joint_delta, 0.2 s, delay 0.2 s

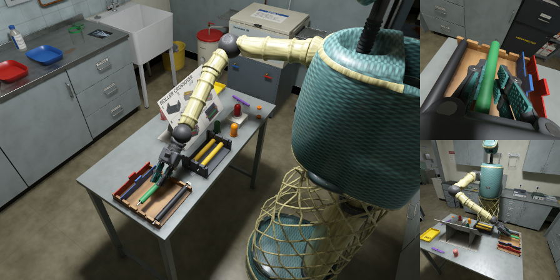R joints 84 9 61 93 41 8 45, 668 327 93, 13 80 -59, 99 -16 0, 24. Torso joints 848. Base. Camera 134 951 1105, 30 -65 -70, -91 -42 0

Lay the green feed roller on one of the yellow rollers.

R533591512622487533500476 B500500500
